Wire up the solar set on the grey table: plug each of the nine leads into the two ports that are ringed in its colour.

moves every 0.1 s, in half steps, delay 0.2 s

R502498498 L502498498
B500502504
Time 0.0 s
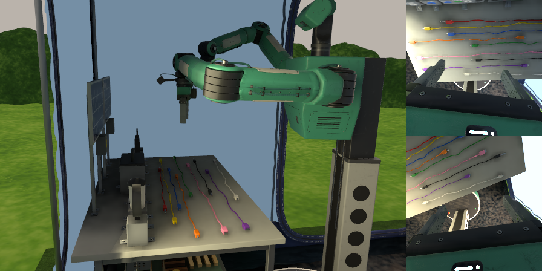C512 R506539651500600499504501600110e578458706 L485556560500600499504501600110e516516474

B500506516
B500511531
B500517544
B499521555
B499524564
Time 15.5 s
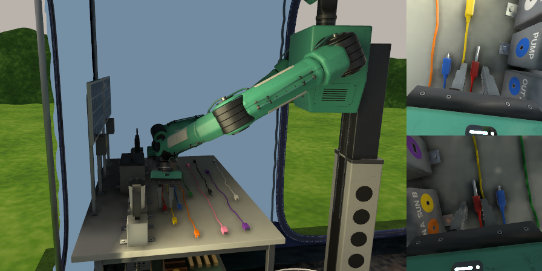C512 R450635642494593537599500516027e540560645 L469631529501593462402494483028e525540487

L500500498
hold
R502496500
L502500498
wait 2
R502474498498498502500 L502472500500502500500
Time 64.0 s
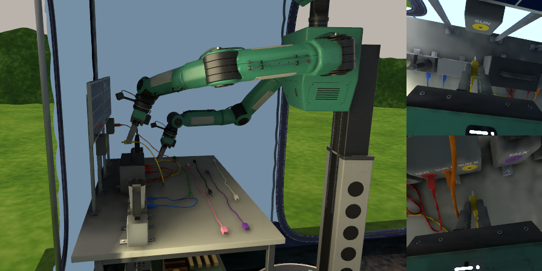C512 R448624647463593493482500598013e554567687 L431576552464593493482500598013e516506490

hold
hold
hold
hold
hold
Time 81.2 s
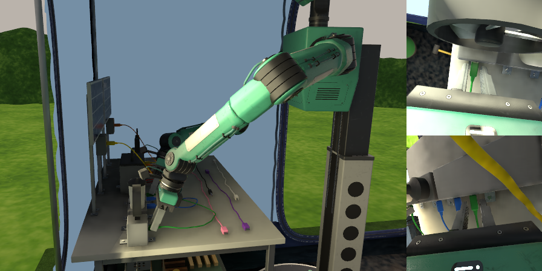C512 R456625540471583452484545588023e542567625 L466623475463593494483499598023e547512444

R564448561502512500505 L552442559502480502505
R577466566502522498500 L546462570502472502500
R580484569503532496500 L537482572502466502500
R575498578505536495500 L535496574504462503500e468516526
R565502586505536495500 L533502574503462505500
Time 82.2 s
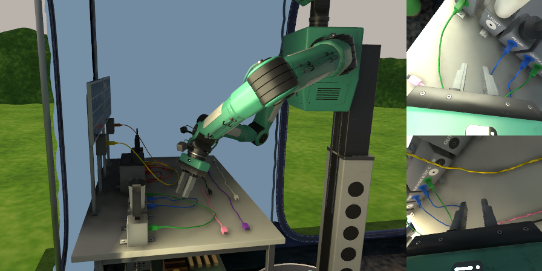C512 R485613581457587476529539587028e572587656 L486610508465591478435494576028e544514447

R509502612507538497500 L535502574504462503500
R511502612505538497500 L535502574504464503500
R512502614505536497500e529498538 L533502574503464505500
R511502612505536497500e523496537 L535504574501462504500
R511500612505536497500e522496533 L534504576501462504500
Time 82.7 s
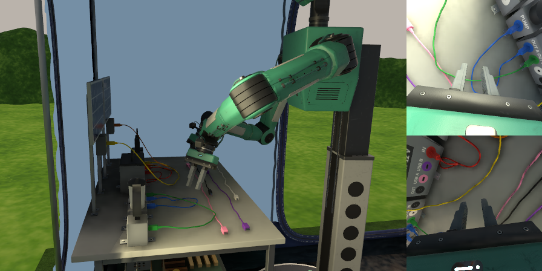C512 R487614613455589496559533573028e583588668 L495611529471591470413489548028e535524461

R511500612507536495500e521496529 L533504574503464505500
R511500612507538495500e519494526 L535504574504464503500
R513502611505538497500e519494526 L535506574504462503500
R515502611505536497500 L535508574503462505500
R513502611507536497500 L535512574503466505500
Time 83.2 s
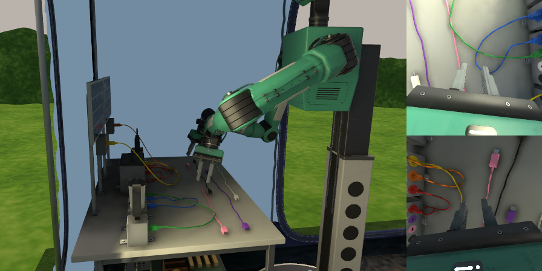C512 R490615644461591515582527550028e590587677 L504613549480591463402485514028e529535479

R516506609507536497500 L533516572503468505500
R517510603505532497500e513492525 L529518561502478502500
R519514593505526497500e515490527 L521518547502490500500
R516516574504516499500e516492523 L513510527502496500500
R513516549502506500500
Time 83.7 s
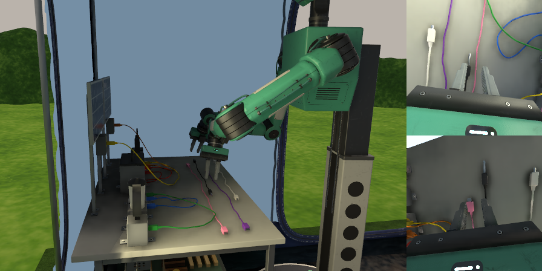C512 R494618674471591531595523522028e596585684 L512617568488591460403481486028e528547498

R510508524
R505500507
hold
hold
hold
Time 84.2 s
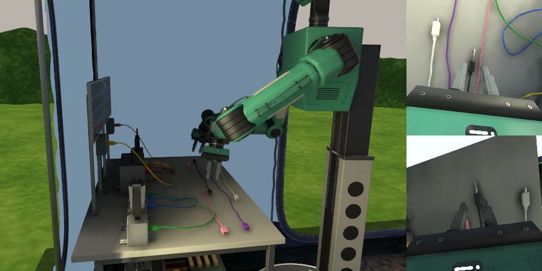C512 R496621684473590533596522518028e600584689 L513618570489591461403481485028e528548501

R498516502502502490500 L498518500501500494500
R493534503503506482500 L494536499503500486500
R491542502503506484500 L493544497503500484500
R492542500502502488500 L494544497502500488500
R498536500 L500538498
R500526500500500498500 L500526498
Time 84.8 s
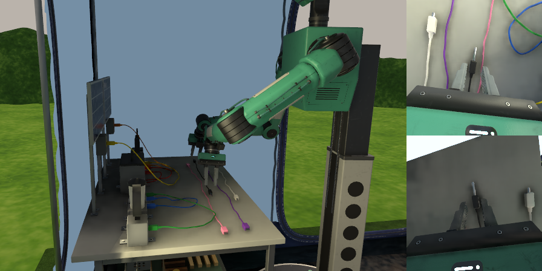C512 R494629685484592536598512515028e594584686 L511626570497592462402491485028e529550503

R502516500 L502514498
R502506498 L502508498
R502502498
hold
hold
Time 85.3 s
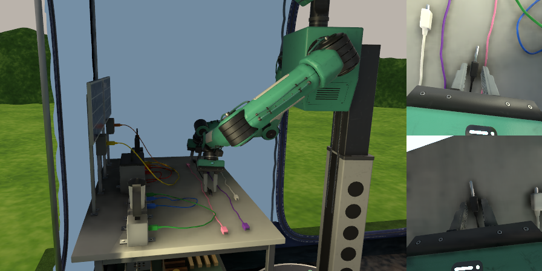C512 R494635685486592536598509515028e592585684 L511632570498593462401492485028e531553504

R502496498500500500472 L502498498500500500472
hold
hold
hold
R500492498 L500494498
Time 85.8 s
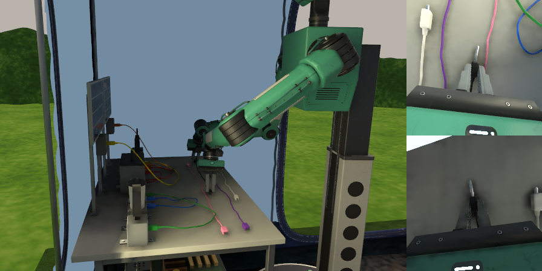C512 R494635685486592536598509515013e593585684 L511632570498592462401492485013e531553504

R501466496e492494511 L498472498500502500500
R500438492500496502500 L496448497502506502500
R495424475497486504500 L489446496503516505500
R489428451493474503500 L481456492505526507500
R482446435493468505500 L478468490506532509500
R478466424493464507500 L474476489506534509500
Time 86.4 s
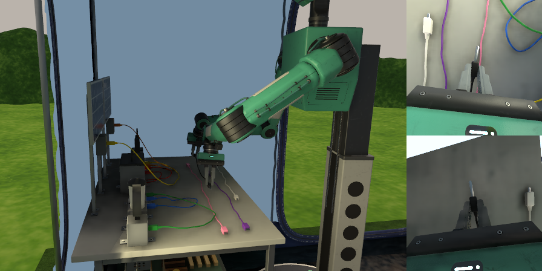C512 R493624682483592534597511520013e592584687 L509623570494593463401491491013e528548501

R477484418491464506500e483498495 L470480488506534509500
R478494416491464506500 L468482488506532509500
R477498418491464506500 L467486490507532507500
R478500416491464506500 L468490488507532507500
R478500416491464506500 L466492487506532509500
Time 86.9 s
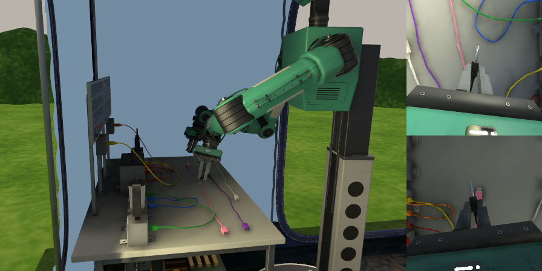C512 R487616662469593518585519549013e588583686 L501617567476593474404482521013e525540493

R478500416491464506500 L468494488506534509500
R478500416491464506500 L467494490506534509500
R479500417493464507500e472496488 L467496490506532509500
R481500419491464506500 L466498487506532509500
R481498419491464506500 L467498490508534510500
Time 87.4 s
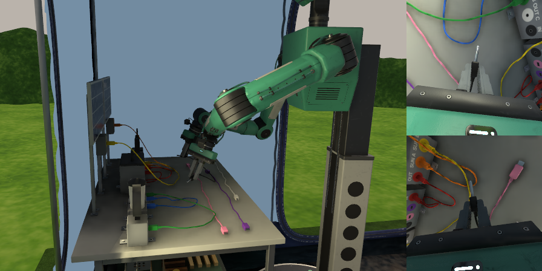C512 R480616639461592498562528573013e583584681 L492615565463592489417472549013e526534484

R479498417491464506500 L469498490508534510500
R479498417491464506500 L469498490506532509500
R481500419491464506500 L467500492506532509500
R481500419491464506500 L469500492506534509500
R481500419491464506500 L469502492506534509500
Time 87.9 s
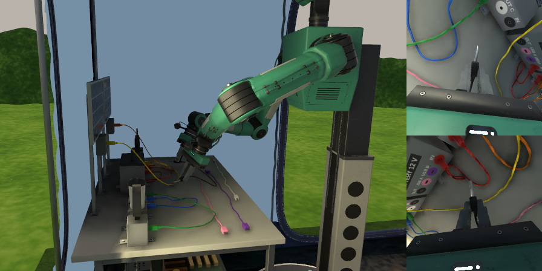C512 R473616614460588474529539587013e573583675 L481615562454588510442461571013e528528473

R481500419491464506500 L469502494506532509500
R481504419491464506500 L470504496506532509500
R478510422493466507500 L470508498507532507500
R476522426495474505500 L465518503507530507500
R474532432495482503500 L464524507505524507500
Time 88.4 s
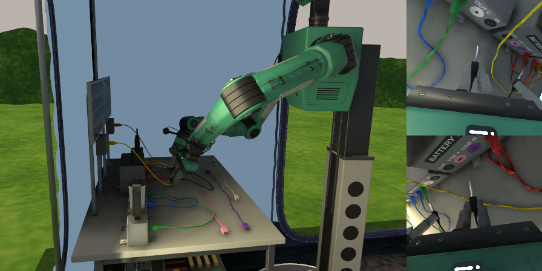C512 R467618591468583454495548588013e561580665 L472617560453583530470453583013e529524469

R479532453 L470524508501512504500
R487524475 L480520510
R496512491500500502500 L492512509500500500500
hold
hold
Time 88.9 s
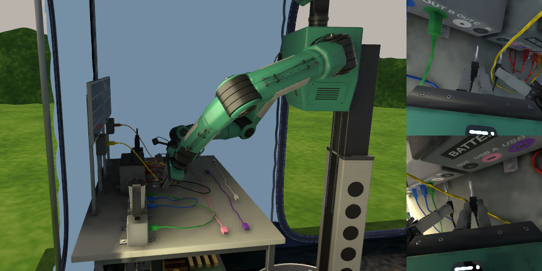C512 R461626577472581448485550585013e556578655 L463623562455580539484450585013e526525475

hold
L502500500
hold
R499498504
hold
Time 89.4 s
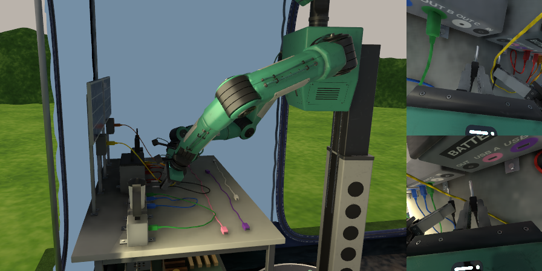C512 R461626577471580448484550585013e556578656 L463624562455580539484450585013e526525475

hold
hold
R495498503 L496498501
R489500504 L488496500
R487500504 L486496499
R487500502 L486496499
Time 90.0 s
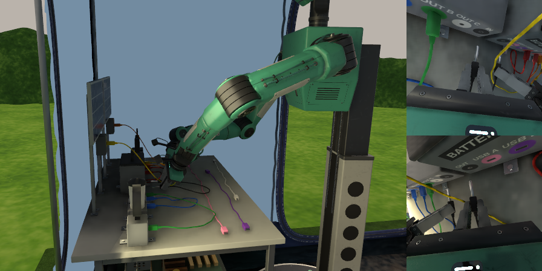C512 R461626577471580448484550585013e555578656 L463624562455580539484450585013e526525475

R488498500 L488498500
R490496500 L488498498
R490496500 L488498498
R488498498 L488498498
R486498497 L486498499
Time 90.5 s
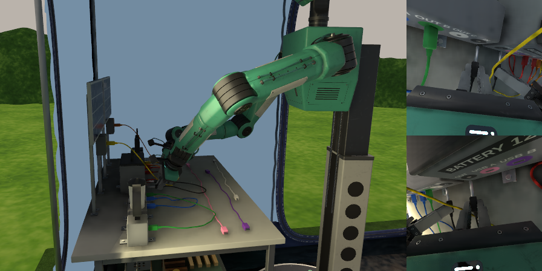C512 R457626578471580448484550585013e552576654 L458623562455580539484450585013e524523478

R482496497 L484498497
R478496500 L480496496
R480496500 L480496496
R480494500499502504500 L481496494
R476494499499504506500 L475496491499498504500e488490520
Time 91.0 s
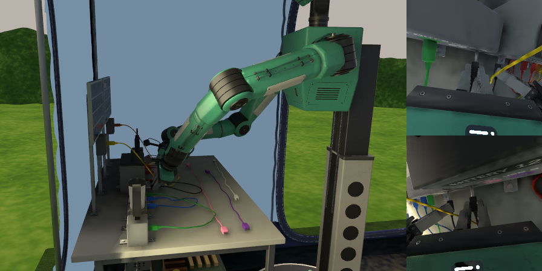C512 R452626576472581448484550585013e548574651 L454624561456581539484450585013e522521481

R472492499 L473496491e490494518
R468492498 L469496490497498506500
R466492497498504508500 L465496489
R466490497498504510500 L464496487499496506500
hold
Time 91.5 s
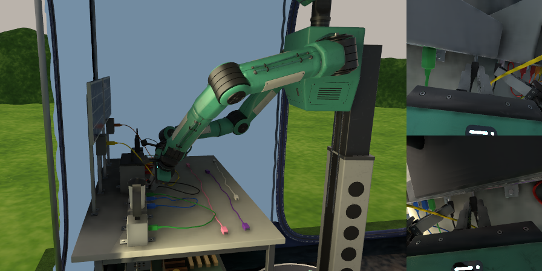C512 R449627576473581448484550585013e545571647 L452624560456581539485450585013e519517486

R482490501 L480496490
R493494505499502504500 L494494497500498502500
R503496507500502502500 L504494501500500500500
R505496507 L506494501
R505496505 L506494501
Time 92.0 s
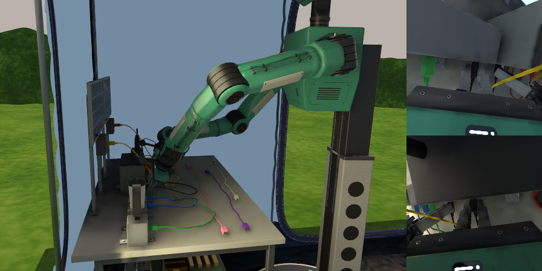C512 R448627575472580447484550585013e545571647 L449624560455580539484450585013e519518486

R505496505502500500500
hold
hold
R504496501 B500500500
hold
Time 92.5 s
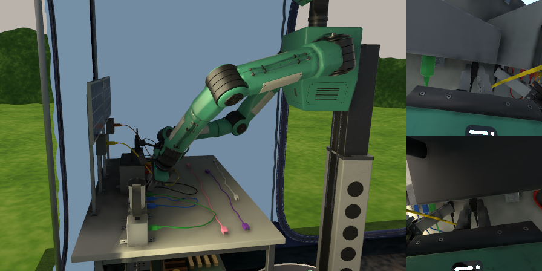C512 R448627575472580448484550585013e545572648 L449624560455581539484450585013e520518484

hold
hold
R504496503500500500510 L506494501500500500510
hold
hold
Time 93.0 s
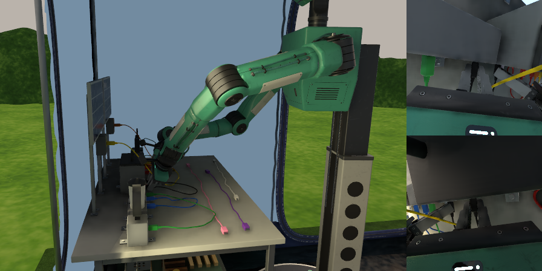C512 R448627575472581448484549585013e545572648 L449624560455581539484450585013e520518484

hold
R502498502 L504500499
R513478517 L518482491
R527454538 L535456476
R536448554502510498500 L553448459500492498500
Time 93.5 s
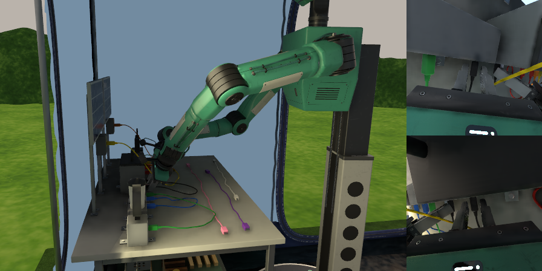C512 R448626576472581448484549585023e545572648 L450623560455581539484450585023e520518484

R538456558505524497509 L561452447499482496509
R532472555505532495500 L556466442495474493500e537494436
R527482552507534495500 L548480442493468493500e532498451
R523488551507534493500 L543490445495466493500e530504459
R525492552507536493500 L546496444495466493500
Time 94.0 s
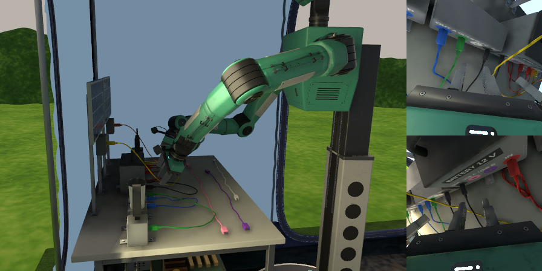C512 R457615591465583457502546589032e554577661 L464611546453583530469453583032e529514465

R527494550509536496500 L546496442494466491500
R527494552509536496500 L548498440494466491500
R526496554507534495500 L548498442495466493500
R526498554507534493500 L546500442493464493500
R527500552509536494500 L546500440494464491500e520496479
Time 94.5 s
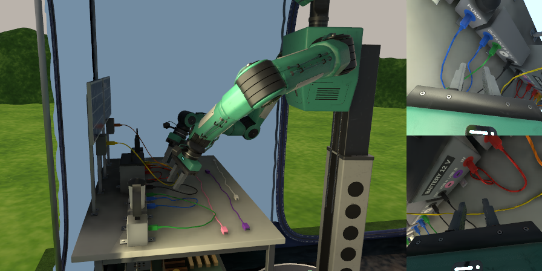C512 R463613605458588478535538586032e563581665 L476610530452587510441460570032e538516453

R527500552509536496500 L548500440494466491500
R529498552507536495500 L548498442493466493500
R531498553507536493500 L548498442495466493500
R529498552509534494500 L548498442495466493500
R529500552509536494500 L548498442493466493500
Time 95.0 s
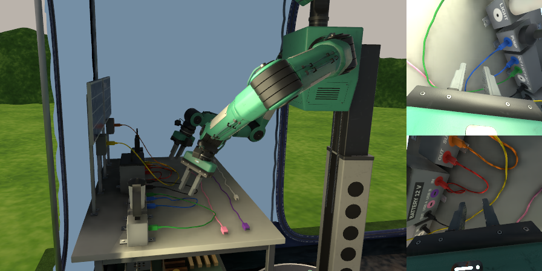C512 R470613620459591499564529571032e570584667 L489611513459591490418469548032e546515446

R529500552509536496500 L548498442494464491500
R529500552509536496500e509504504 L550498442494464491500
R530502555507536493500 L552500443493466493500e524492480
R530504555507536493500 L552500443493466493500e522488482
R531508553509536496500 L550500442494466491500e526496483
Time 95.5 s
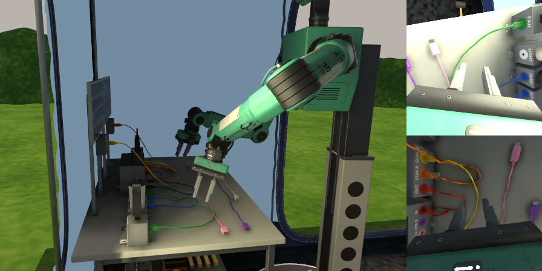C512 R478614634468593520586520547032e574586666 L502611496473592474404477519032e554515439

R531510551509534496500 L550504442496466491500e528498483
R529512548507526495500 L552508443495466493500
R526516544505516497500 L549512444493468493500
R517510530502508498500 L544514453495478495500
L534514464498490498500
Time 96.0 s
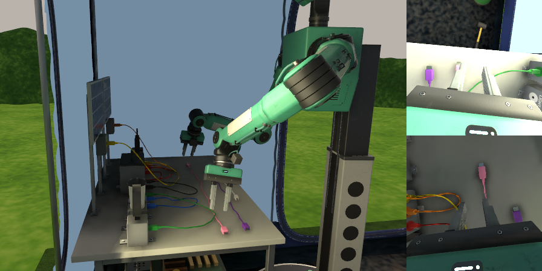C512 R487617649480592534597513520032e579587668 L517613479492592462402485485032e564513433

L520508479
R502500500 L507502493
hold
hold
hold
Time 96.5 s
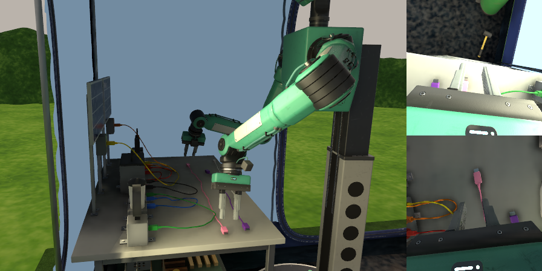C512 R487618650481592535597513519032e580587668 L522615473495592461403486481032e568513431

hold
hold
L501498504
hold
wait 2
B500497500
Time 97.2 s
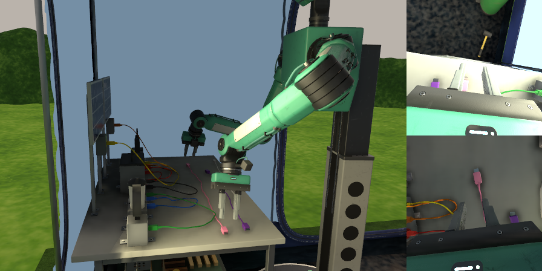C512 R487618650481592535597513519032e580587668 L521615474495592461403486481032e568513431

B501487500
B502474500
L502494511 B502467500
B502472499
B501486499
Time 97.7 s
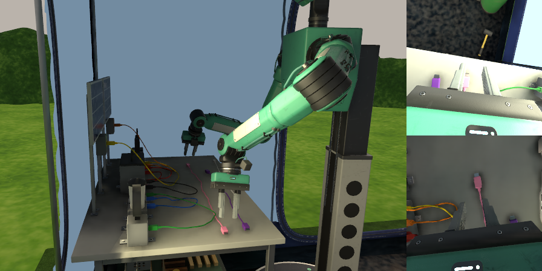C512 R487617655481592535597513520032e580587674 L521616478495592462403486481032e568513437

L502504488500498500500
hold
R502494490
hold
hold
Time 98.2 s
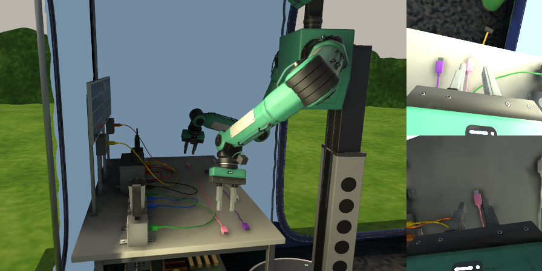C512 R486618663481592535597513519032e579588681 L520616487495592461403486480032e567513444

hold
hold
hold
hold
R501520504501498496500 L501520504501500496500
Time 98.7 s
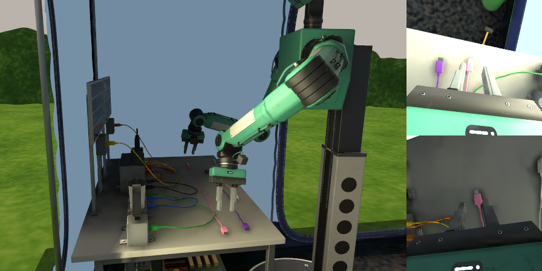C512 R486618664481592535597513519032e579587681 L520615487495592461403486480032e567513444

R499544506502498492500 L501542506502500490500
R497556506500498490500 L499552506502500490500
R497556506500498492500 L497554504502498492500
R501546504 L502544502
R504532503 L504530503
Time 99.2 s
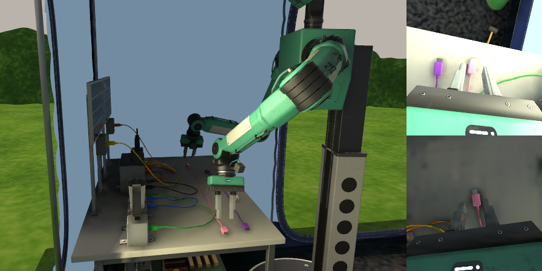C512 R486626664486592535598507521032e578588680 L520623488500592462402492480032e563517447

R504518501500500500500 L504518503
R502508500 L502508502
hold
hold
R502498502500500500468 L502498500500500500468
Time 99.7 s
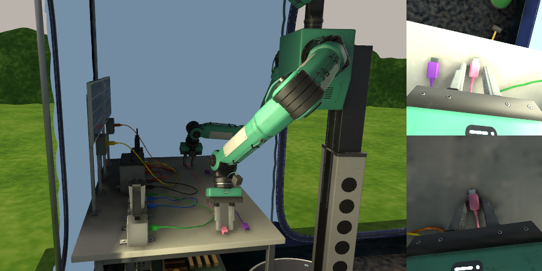C512 R486634664487593535598505521032e579588679 L520632488502593462402494479032e560522450

hold
hold
hold
R502494502 L502492502
R502472502e490496508 L501466504500502500500
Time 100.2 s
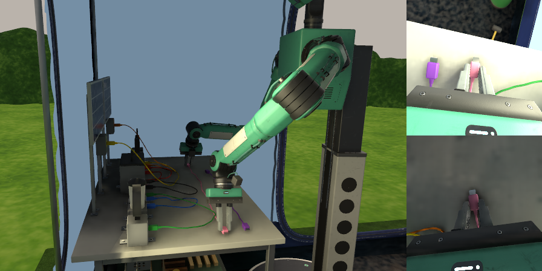C512 R486634664487593536598505521017e579588679 L520632488502593462402494479017e560522450

R499448504500496500500 L498440512500504500500
R495442507500484500500 L487428534500514500500e488472500
R488448510502472500500 L476432559498524500500
R480458517502466498500 L469452577498530498500
R474466519500466498500 L465476585498534498500
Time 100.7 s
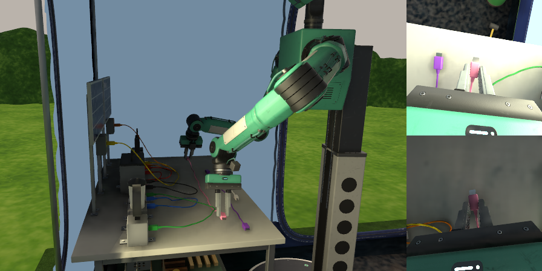C512 R485624665484592535595505529017e577587682 L518619493499593462401494487017e561517448

R471474521500466498500 L463488587498538500500
R470480521502466500500 L465494587500538500500
R469484523502466500500 L467496587500538500500e440508556
R469488525500466500500 L467496587500538500500
R466492526500466500500 L464496589500536498500
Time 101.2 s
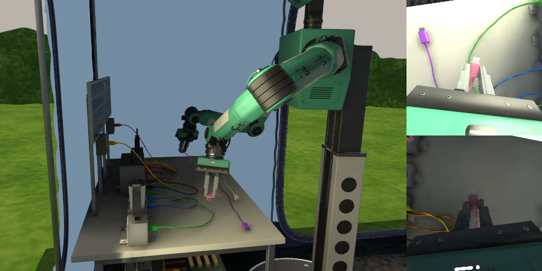C512 R476616670474592529581504559017e574582692 L508614516488592463402495521017e546518459

R466496526500466500500 L464498589498536498500
R467498524502468498500 L465498587500538500500
R467496524502468500500e480474531 L465496587500538500500
R467496524502466500500 L465496587500536500500
R467498524500466500500 L465496587500536500500
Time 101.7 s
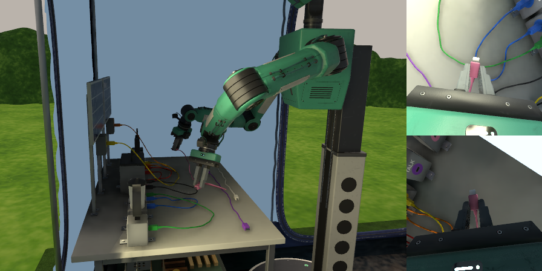C512 R466615677467592520558502582017e570576701 L497614540477592469416497554017e532520475

R467498522500466500500 L461496584500538500500
R469498523502466498500 L457496583500538500500
R469500523502466498500 L454496581500536500500
R467502522500466500500 L449496576500536500500
R468502520500466500500 L443496573500538500500
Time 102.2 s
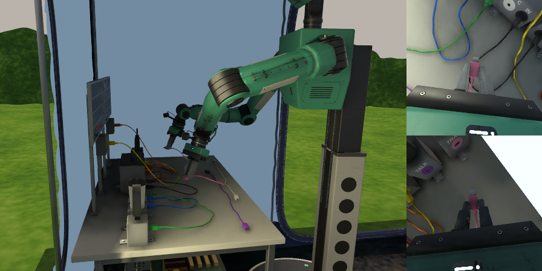C512 R457616684463592510528501596017e565570708 L486613564468592478440499580017e521521493

R468502520502466500500 L440498570500538500500
R468506518502466500500 L435502565500536500500
R466512516502468500500 L431510560500534500500
R463522513502472500500 L434526546500526500500
R461530511502478500500 L443538530500516500500
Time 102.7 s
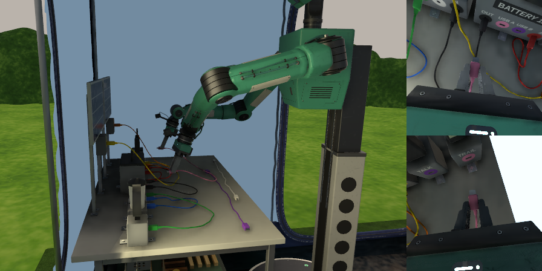C512 R447618689462593498495501600017e559564711 L468614584464593489472500596017e515519509

R471530504502488500500 L461538511
R482524499 L480530498
R494512497500500500500 L495516495
hold
L504498499
